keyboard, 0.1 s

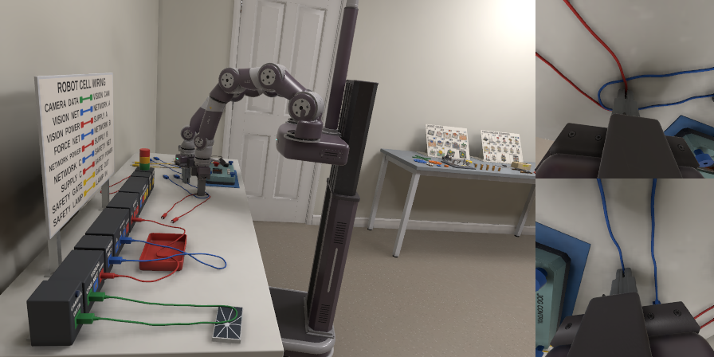R -319 509 1490, 0 100 0, -73 0 -68, 2. L -225 509 1354, 0 100 0, -37 0 93, 3. Base. Camera 1322, 3 29 96, 99 -12 0

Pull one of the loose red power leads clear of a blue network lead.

R> x2 L> r3 x3
